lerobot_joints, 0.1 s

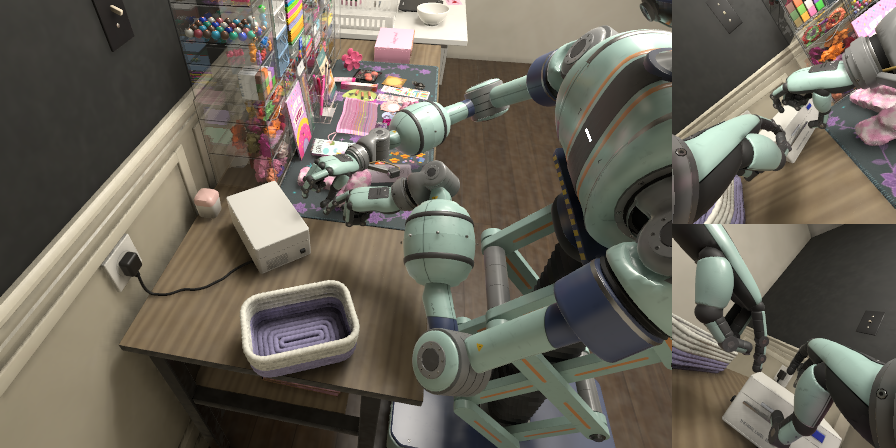R joints 29 47 -50 102 -39 10 90, 566 -100 98, 48 59 -65, 41 50 76, 38, tips 15 11 113, 15 83 114, 6 44 74, -10 40 66. L joints 37 7 -70 115 -16 -103 67, 467 -55 86, 30 2 -95, -95 -4 -31, 0, tips 33 -78 94, 29 -110 121, 5 -41 64, -10 -37 59. Torso joints 359. Camera 373 577 731, 14 -69 -71, -98 -19 -1
{"right_j1.pos": 28.9, "right_j2.pos": 47.4, "right_j3.pos": -49.7, "right_j4.pos": 102.1, "right_j5.pos": -39.3, "right_j6.pos": 9.7, "right_j7.pos": 90.1, "right_grip.pos": 39, "right_thumb_x.pos": 15.0, "right_thumb_y.pos": 10.7, "right_thumb_z.pos": 112.9, "right_index_x.pos": 14.9, "right_index_y.pos": 82.6, "right_index_z.pos": 113.9, "right_middle_x.pos": 6.0, "right_middle_y.pos": 43.8, "right_middle_z.pos": 74.3, "right_ring_x.pos": -10.0, "right_ring_y.pos": 40.2, "right_ring_z.pos": 66.3, "left_j1.pos": 36.6, "left_j2.pos": 7.2, "left_j3.pos": -69.7, "left_j4.pos": 115.5, "left_j5.pos": -16.3, "left_j6.pos": -103.4, "left_j7.pos": 66.9, "left_grip.pos": 0, "left_thumb_x.pos": 33.1, "left_thumb_y.pos": -77.8, "left_thumb_z.pos": 94.3, "left_index_x.pos": 29.0, "left_index_y.pos": -110.2, "left_index_z.pos": 121.2, "left_middle_x.pos": 5.3, "left_middle_y.pos": -40.6, "left_middle_z.pos": 64.0, "left_ring_x.pos": -9.7, "left_ring_y.pos": -37.4, "left_ring_z.pos": 58.6, "t1.pos": 358.8}

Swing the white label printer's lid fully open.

{"right_j1.pos": 29.3, "right_j2.pos": 46.5, "right_j3.pos": -49.9, "right_j4.pos": 100.9, "right_j5.pos": -39.4, "right_j6.pos": 10.0, "right_j7.pos": 89.8, "right_grip.pos": 39, "right_thumb_x.pos": 15.0, "right_thumb_y.pos": 10.5, "right_thumb_z.pos": 112.9, "right_index_x.pos": 14.6, "right_index_y.pos": 82.5, "right_index_z.pos": 113.7, "right_middle_x.pos": 6.0, "right_middle_y.pos": 43.8, "right_middle_z.pos": 74.4, "right_ring_x.pos": -10.0, "right_ring_y.pos": 40.2, "right_ring_z.pos": 66.6, "left_j1.pos": 36.6, "left_j2.pos": 7.5, "left_j3.pos": -69.4, "left_j4.pos": 114.0, "left_j5.pos": -16.1, "left_j6.pos": -101.6, "left_j7.pos": 67.1, "left_grip.pos": 1, "left_thumb_x.pos": 33.1, "left_thumb_y.pos": -77.8, "left_thumb_z.pos": 94.3, "left_index_x.pos": 29.1, "left_index_y.pos": -110.2, "left_index_z.pos": 121.2, "left_middle_x.pos": 5.3, "left_middle_y.pos": -40.6, "left_middle_z.pos": 63.9, "left_ring_x.pos": -9.5, "left_ring_y.pos": -37.2, "left_ring_z.pos": 58.6, "t1.pos": 358.8}
